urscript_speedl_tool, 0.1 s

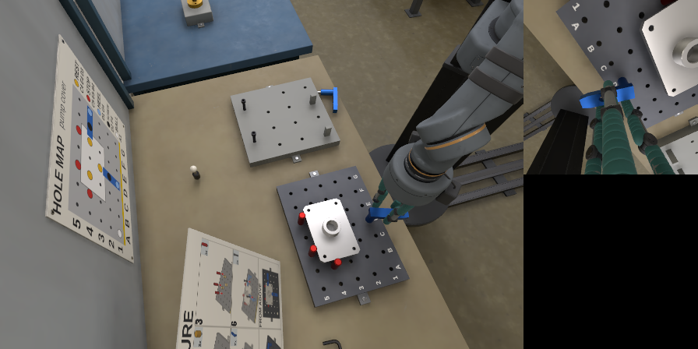R 257 668 262, 0 100 0, -90 0 -44, 33. Base. Camera 1606, -4 88 47, 100 4 0

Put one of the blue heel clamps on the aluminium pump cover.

speedl(in_tool([0.041, 0.018, -0.003, 0.01, 0.03, 1.63]), a=5)
rq_move(255)
set_base([0.000, 0.000, 0.00])
